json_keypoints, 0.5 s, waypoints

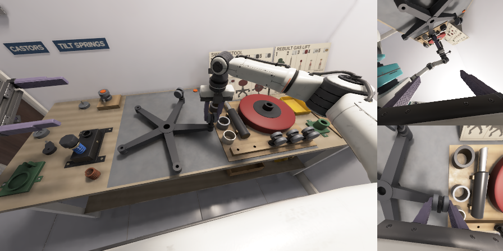R 538 -214 108, -2 0 -100, -17 -98 0, 46. L 494 284 331, 0 -100 0, 95 0 31, 128. Base. Head -12 50. Camera 146 -16 555, 63 -13 -77, -21 -98 0
{"right": {"points": [539.6, -214.1, 228.0, 543.4, -181.3, 108.0, 531.9, -246.2, 108.0]}, "left": {"points": [494.6, 404.4, 331.3, 564.6, 284.1, 354.3, 423.9, 284.6, 308.2]}, "base": [0.0, 0.0, 0.000], "head": [-0.210, 0.873]}

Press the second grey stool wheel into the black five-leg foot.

{"right": {"points": [629.4, -194.6, 229.0, 622.6, -167.4, 109.0, 635.4, -222.1, 109.0]}, "left": {"points": [494.2, 404.7, 331.3, 564.3, 284.6, 354.3, 423.7, 284.8, 307.9]}, "head": [-0.207, 0.872]}
